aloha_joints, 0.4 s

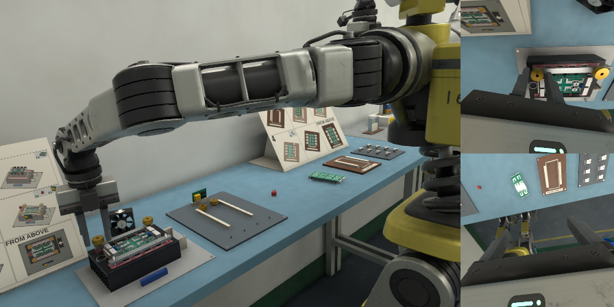R joints -6 120 33 123 -51 93 -136, 298 -286 361, 0 0 -100, 0 -100 0, 110. L joints 88 68 -108 68 97 -72 164, 449 514 77, -1 0 -100, -27 -96 1, 31. Torso joints 431. Base. Camera -232 709 428, 73 -62 -28, -66 -75 -7
[1.537, 1.189, -1.882, 1.195, 1.690, -1.262, 2.854, 0.28, -0.099, 2.091, 0.579, 2.142, -0.892, 1.631, -2.367, 1.00, 0.431, 0.000, 0.000, 0.000]

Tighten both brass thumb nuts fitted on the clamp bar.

[1.537, 1.194, -1.881, 1.208, 1.681, -1.253, 2.902, 0.28, -0.099, 2.092, 0.580, 2.140, -0.891, 1.632, -2.368, 1.00, 0.431, 0.000, 0.000, 0.000]
